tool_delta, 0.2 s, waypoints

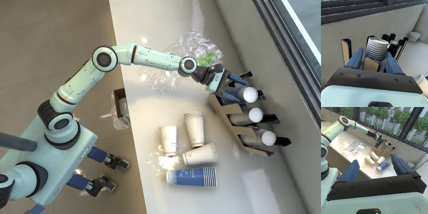R -387 612 -90, 71 16 69, 68 -43 -60, 94. L 225 758 342, 89 29 -36, -43 21 -88, 63. Camera 1009, -10 93 36, 99 10 0

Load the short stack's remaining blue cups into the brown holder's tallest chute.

L521501501502494500500
